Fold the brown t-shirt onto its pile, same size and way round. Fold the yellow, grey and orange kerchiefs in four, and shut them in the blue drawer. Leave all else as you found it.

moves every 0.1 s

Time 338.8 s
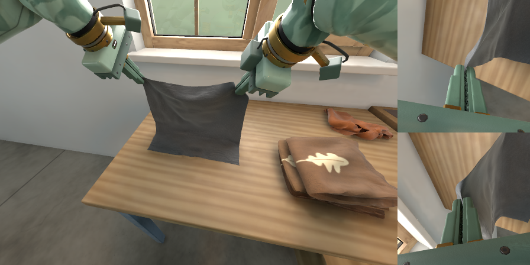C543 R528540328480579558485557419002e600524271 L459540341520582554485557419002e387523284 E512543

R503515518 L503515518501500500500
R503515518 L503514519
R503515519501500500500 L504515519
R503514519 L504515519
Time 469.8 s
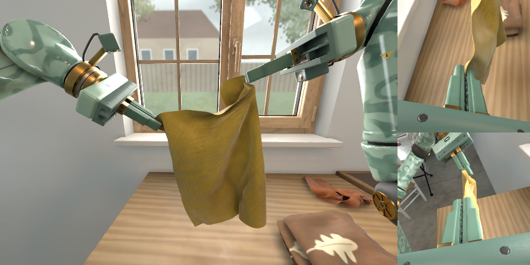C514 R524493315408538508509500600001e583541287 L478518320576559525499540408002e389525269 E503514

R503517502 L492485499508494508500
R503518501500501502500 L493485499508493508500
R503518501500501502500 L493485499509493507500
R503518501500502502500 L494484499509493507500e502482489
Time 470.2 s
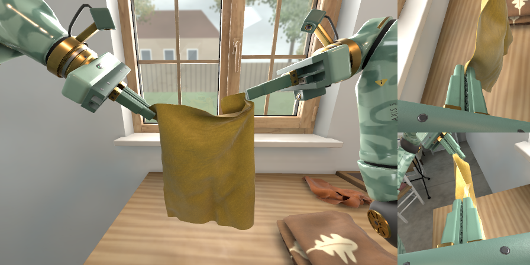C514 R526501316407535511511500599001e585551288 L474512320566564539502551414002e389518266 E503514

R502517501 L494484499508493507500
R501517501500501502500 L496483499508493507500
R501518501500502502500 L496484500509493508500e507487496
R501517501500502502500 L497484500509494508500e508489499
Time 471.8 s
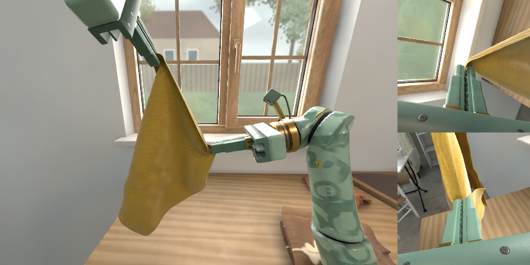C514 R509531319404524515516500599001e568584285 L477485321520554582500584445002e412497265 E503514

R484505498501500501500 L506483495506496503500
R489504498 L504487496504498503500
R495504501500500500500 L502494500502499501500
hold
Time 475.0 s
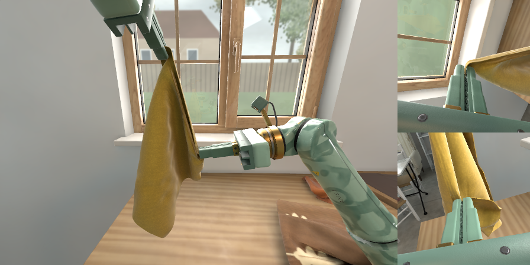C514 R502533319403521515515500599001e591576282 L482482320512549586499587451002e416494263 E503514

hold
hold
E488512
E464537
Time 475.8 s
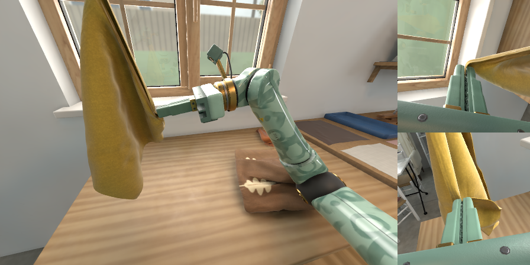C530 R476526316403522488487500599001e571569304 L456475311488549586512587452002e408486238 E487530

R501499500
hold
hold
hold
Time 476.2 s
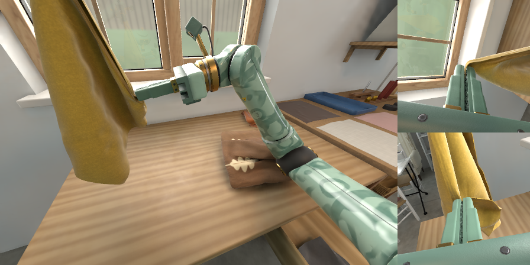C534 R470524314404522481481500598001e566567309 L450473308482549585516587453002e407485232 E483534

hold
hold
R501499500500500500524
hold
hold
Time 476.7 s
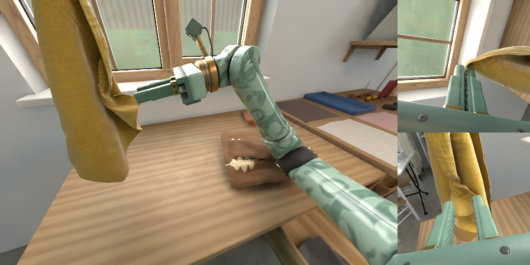C534 R470524315404522481481500598025e566567309 L450473308482549585516587453002e407485232 E483534

hold
R502497500
R503495500499501499500
R505492501497501499500
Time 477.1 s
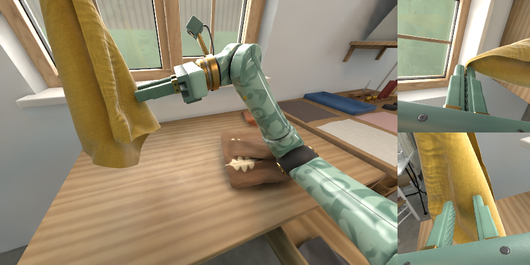C534 R470524315404522482481501598025e566566309 L450473308482549585516587453002e407485232 E483534

R507488501495501499500
R509485502494501499505
R511483502493501498500
R512482503492502498500
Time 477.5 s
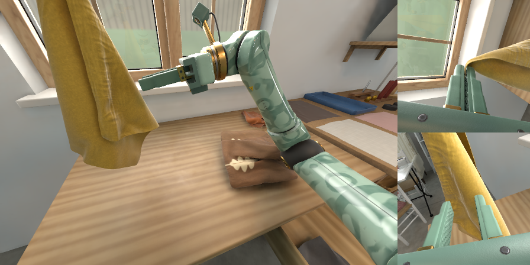C534 R474518316404522481483510598030e568562311 L450473308482549585516587453002e407485232 E483534

R512481503492502498500
R512481503492502498504
R512481504492502498500
R512481504491502499500
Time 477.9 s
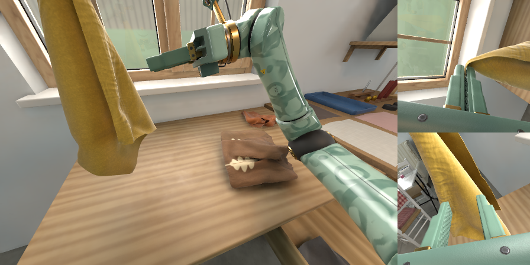C534 R478511317404522481486520597034e572555312 L450473308482549585516587453002e407485232 E483534

R512482504491502499500
R512482503491502498500
R512481503491502498500
R512482504491502498500
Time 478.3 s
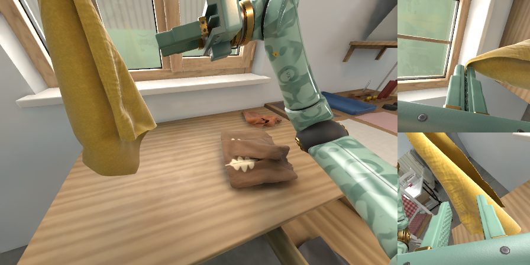C534 R484502320404522481490535593034e574548312 L450473308482549585516587453002e407485232 E483534

R512482504491502498500
R512482504491502498500
R512481504491502498500
R512481504491502498500
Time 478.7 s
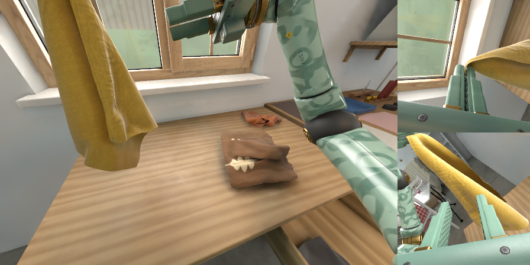C534 R489495322404522481493548588034e577542312 L450473308482549585516587453002e407485232 E483534

R512482504491502498500
R511483504491503498500e507483497
R510484504492502498500e506484497
R509486503494502499500
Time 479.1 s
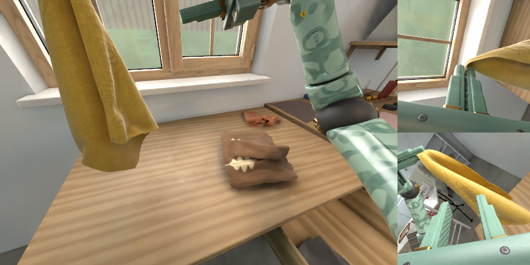C534 R494488324404522481497559581034e579535311 L450473308482549585516587453002e407485232 E483534

R507491502495501499500
R504494501497501499500
hold
hold
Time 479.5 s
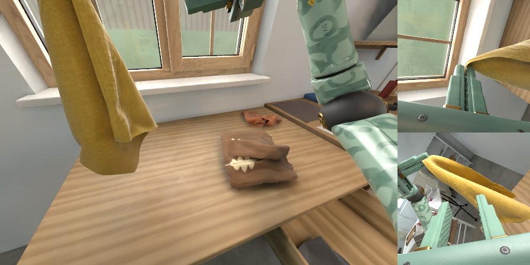C534 R496485325404522481499563578034e580532310 L450473308482549585516587453002e407485232 E483534

hold
hold
hold
hold
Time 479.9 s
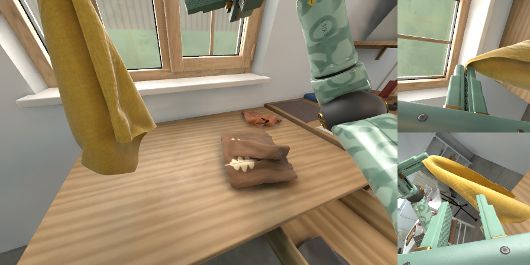C534 R496485325404522481499563578034e580532310 L450473308482549585516587453002e407485232 E483534

hold
hold
hold
hold
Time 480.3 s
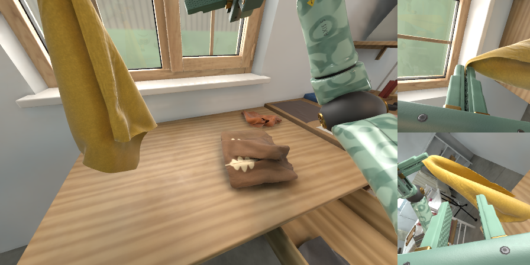C534 R496485325404522481499563578034e580532310 L450473308482549585516587453002e407485232 E483534

hold
hold
hold
hold
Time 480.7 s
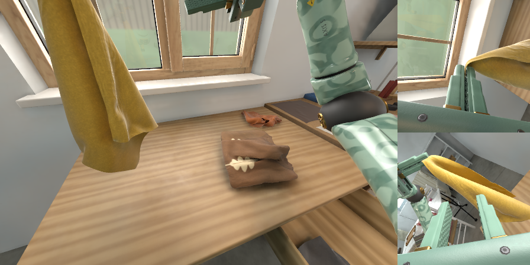C534 R496485325404522481499563578034e580532310 L450473308482549585516587453002e407485232 E483534

hold
hold
hold
hold
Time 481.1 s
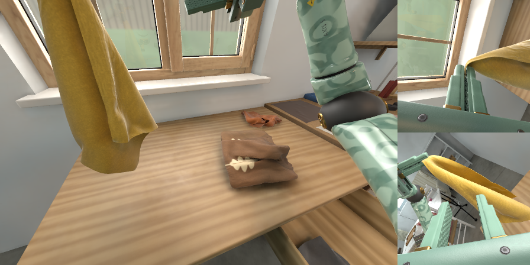C534 R496485325404522481499563578034e580532310 L450473308482549585516587453002e407485232 E483534

hold
hold
hold
hold
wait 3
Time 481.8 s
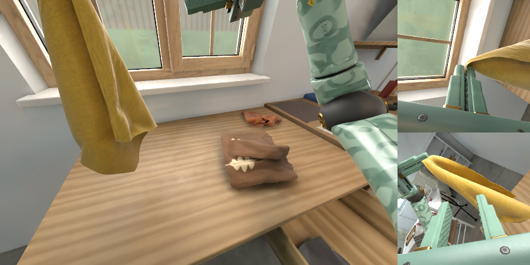C534 R496485325404522481499563578034e580532310 L450473308482549585516587453002e407485232 E483534

hold
hold
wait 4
Re508494497
Re515488494
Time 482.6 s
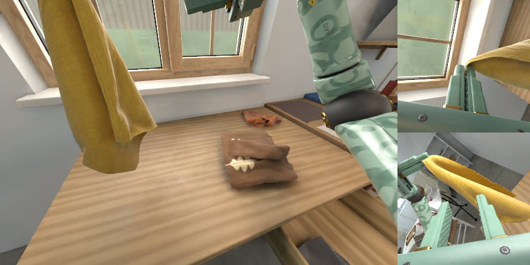C534 R496485325404522481499563578034e581531310 L450473308482549585516587453002e407484232 E483534

Re519485491
Re517484491
Re515484491
Re513484491
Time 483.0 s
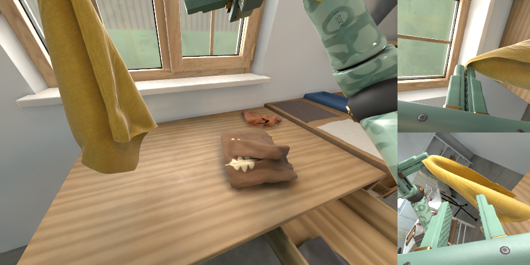C534 R496485325404522481499563578034e588525306 L450473308482549585516587453002e407485232 E483534

hold
R500499499500500500500
hold
hold
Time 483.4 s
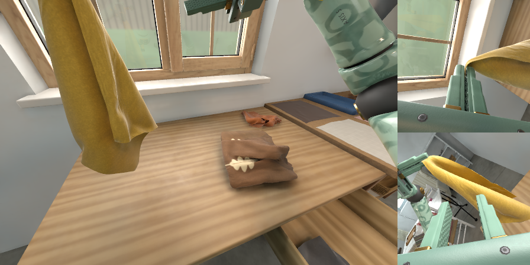C534 R496485325404522481499563578034e590523305 L450473308482549585516587453002e407485232 E483534

hold
R501499498
hold
hold
hold
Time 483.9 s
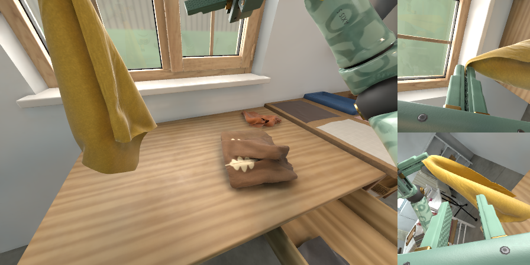C534 R496485325404522481499563578034e590523305 L450473308482549585516587453002e407485232 E483534

R500503499501501500500 L500499500500499500500
R500507498502502499500 L499499501500498500500
R501512497503504499500e507511500 L497499502501495500500
R501516496505505499500e509516500 L495499503501493501500
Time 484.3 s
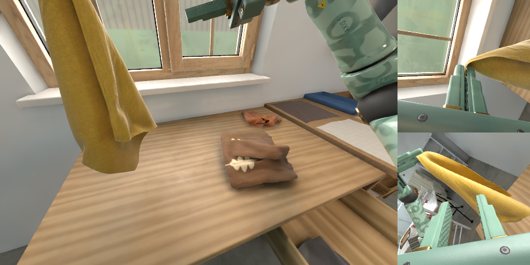C534 R496488324404523485502561579034e591525305 L449473309479549585517587454002e408484232 E483534

R501519496506506499500e511518499 L495500505501492501500
R500520495507507499500e512514497 L495500505501492501500
R499522495507508498500 L494500505501491501500
R498522495507508498504 L494499506501491500500
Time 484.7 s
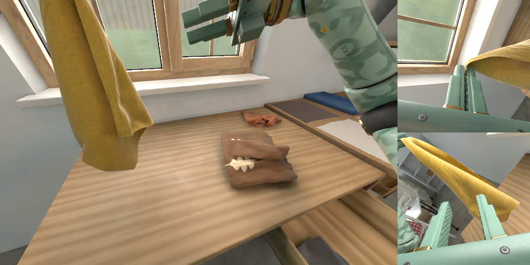C534 R496498323404527499513552585034e597531304 L446473312467548581522588457002e412482233 E483534

R498521496507508498500 L495499506501491500500
R497521496507508498500 L494499506501491501500
R496520496507508498500 L494500505501491501500
R496520497507507498500 L494500505501491501500
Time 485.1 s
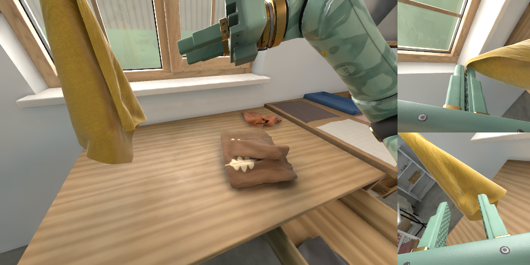C534 R494507321405529513524542587038e601534301 L444473315457547577527588461002e416480234 E483534

R496519497507507498500 L495500505500491500500
R495519498507508499503 L495499505501490500500
R494518498506508499500 L496499505501491501500
R494517499506508498500e503497498 L495500505501491501500
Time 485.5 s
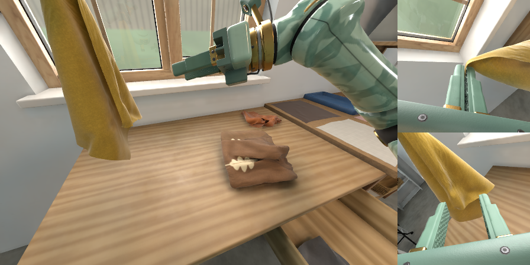C534 R492515321408529526535533588041e604535300 L442473317447546571531589466002e422479235 E483534

R493517499506507498500 L495500506501491501500
R491516498507507498500 L495500506501492500500
R489516497507507499500 L496499505501492500500
R487516496507507499500 L495500505501492500500
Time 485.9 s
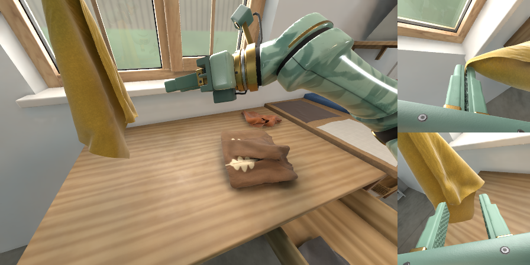C534 R488522320412528538545524586041e603534301 L440473320438545564535589471002e428478237 E483534

R485516496506507499500 L495500505500492501500
R484515496506507498500 L496500505500492501500
R483514496506507498500 L496500505501492501500
R482513495507507499500 L496500505501492500500
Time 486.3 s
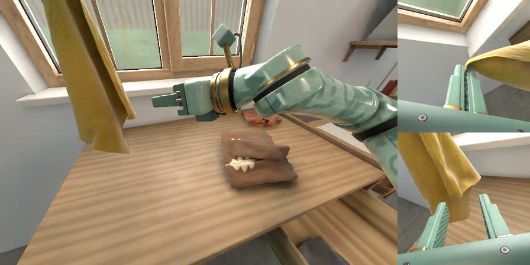C534 R481529318417526549554515583041e594535305 L438473322431544557537589475002e434478240 E483534

R480513495507507499500 L496500506501491500500
R479514495506507499500 L496500506501491501500
R478513494506507499500 L496500505501492501500
R477512494506507499500 L496500504501492501500
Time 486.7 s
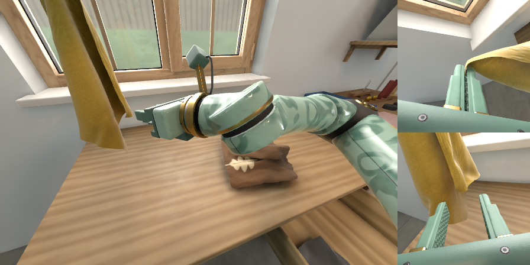C534 R471534316423522559562507578041e580537310 L436474325424544548540590481002e441480243 E483534

R478510494506507498500 L497499504501493500500
R482508495505506499500 L498499504501494500500
R486506495504504499500 L498499503500495500500
R490504496503503499500 L499500501500497501500
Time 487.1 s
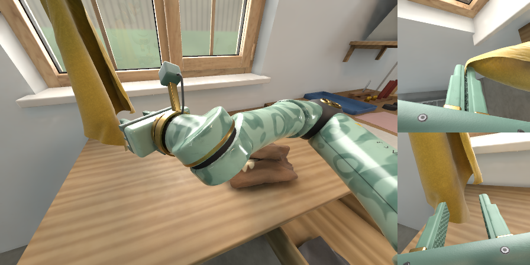C534 R465538315427520566567501574041e566538313 L435474326420544542541590484002e448482247 E483534

R495502498 L500500500
R498500499 L500499499
hold
hold
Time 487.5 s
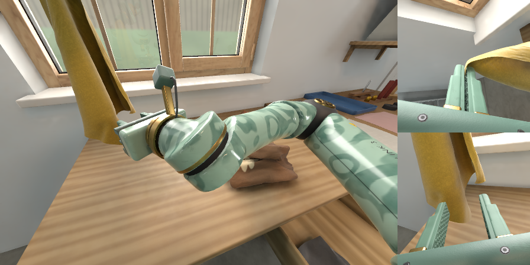C534 R463538314429519567568500573041e563538313 L435474327419543541540590484002e448483247 E483534

hold
hold
hold
E505498
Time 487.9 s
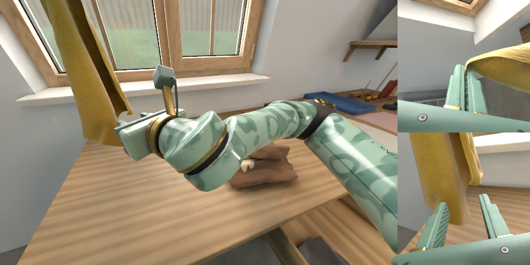C534 R463538314429519567568500573041e564538313 L435474327420543541540590484002e448483247 E483534

E526488
E556475
E583463
E592459
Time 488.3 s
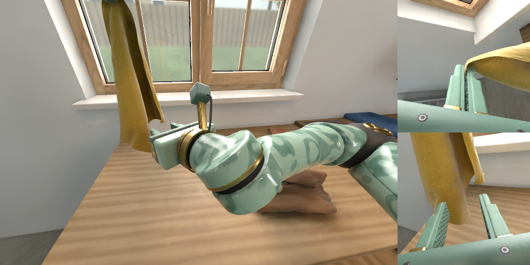C530 R480540319441519579580500560041e578540300 L454476336428543554537590478002e453485256 E493530

E578465
hold
hold
hold
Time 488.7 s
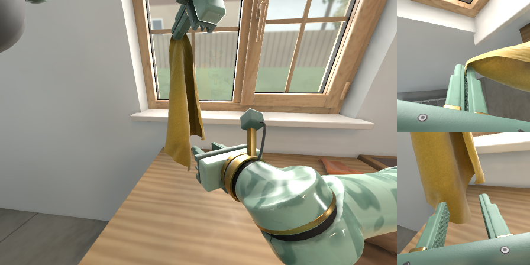C523 R506544321464519591593500536041e596543277 L485479344445543572530590469002e463488267 E508523

hold
hold
hold
hold
hold
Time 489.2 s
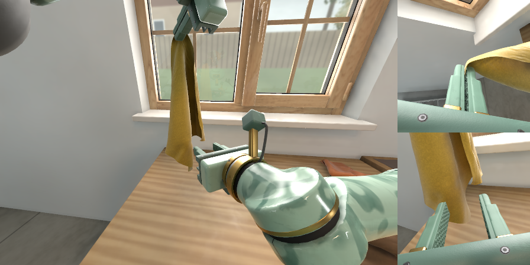C523 R506544321465519592593500536041e596543276 L486479345445543572529590469002e464488267 E509523

R499500501500501500500
R499500503500503500500
R498501506500506500500
R497501508500508500500
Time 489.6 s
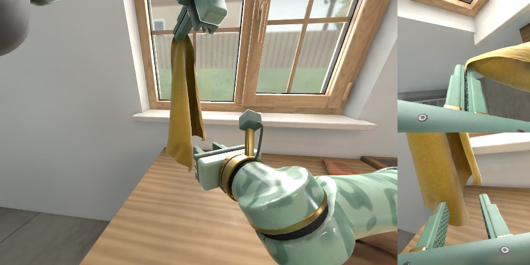C523 R506544322467519593594500533041e593543278 L486479345445543572529590469002e464488267 E509523

R496502509501509500500
R496502510501510500500
R497502511500511500500
R496502511500512500500
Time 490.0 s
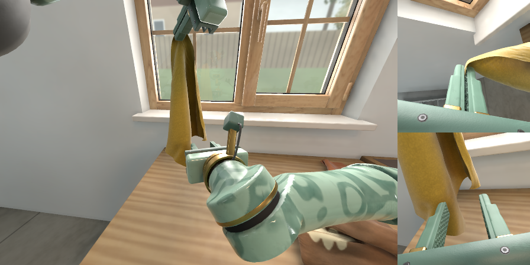C523 R505545327482519597598500518041e585543281 L486479344445543572529590469002e464488267 E509523

R496503511500511500500
R496503511500511500500
R497503511500511500500
R496502510501511500500
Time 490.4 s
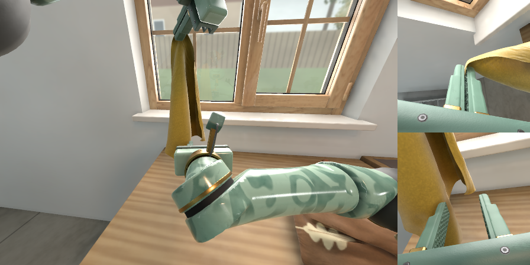C523 R503547332498519598600500502041e574545284 L486479344445543572529590469002e464488267 E509523

R496502509501510500500
R497501508500509500500
R498501506500506500500
R499500503500504500500
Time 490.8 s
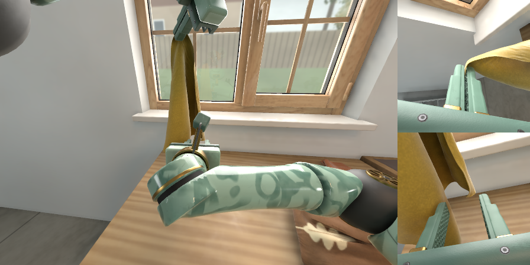C523 R502548336510519598599500490041e566547285 L486479345445543572530590469002e464488267 E509523

R499500501
hold
hold
hold
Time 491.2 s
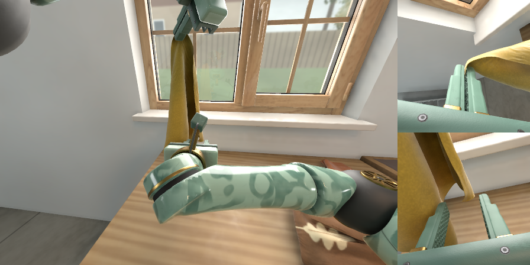C523 R502548336513519597599500487041e565547285 L486479345445543572529590469002e464488267 E509523

hold
hold
hold
hold
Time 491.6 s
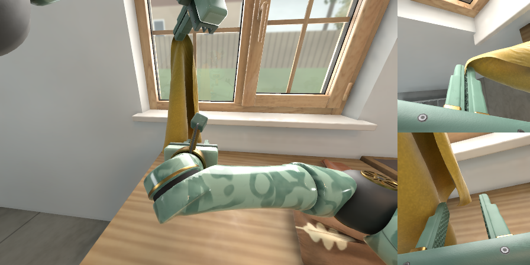C523 R502548336512519597599500487041e565547285 L486479345445543572529590469002e464488267 E509523

hold
hold
hold
hold
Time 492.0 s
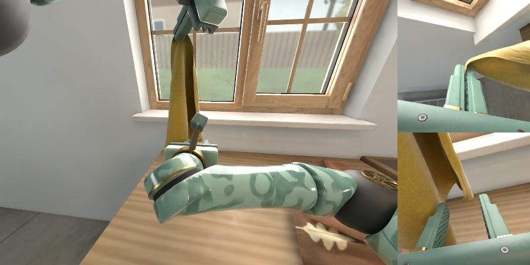C523 R502548336512519597599500487041e565547285 L486479345445543572529590469002e464488267 E509523

hold
hold
hold
hold
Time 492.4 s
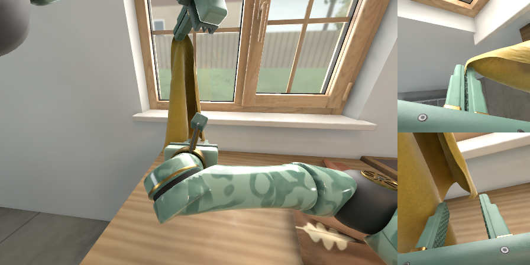C523 R502548336512519597599500487041e565547285 L486479345445543572529590469002e464488267 E509523

hold
hold
hold
hold
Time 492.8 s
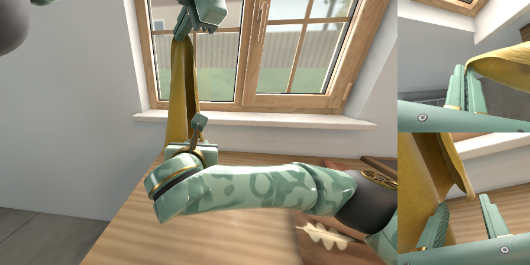C523 R502548336512519597599500487041e565547285 L486479345445543572529590469002e464488267 E509523

hold
hold
hold
hold
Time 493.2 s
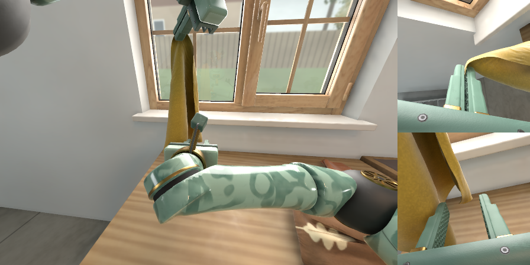C523 R502548336512519597599500487041e565547285 L486479345445543572529590469002e464488267 E509523

hold
hold
hold
hold
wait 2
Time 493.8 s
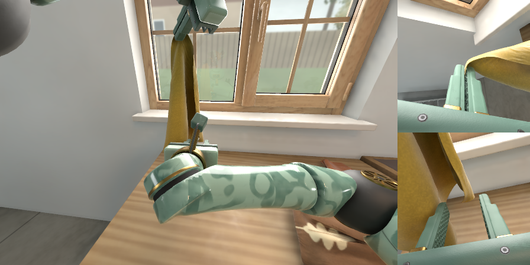C523 R502548336512519597599500487041e565547285 L486479345445543572529590469002e464488267 E509523

hold
hold
hold
R501500501
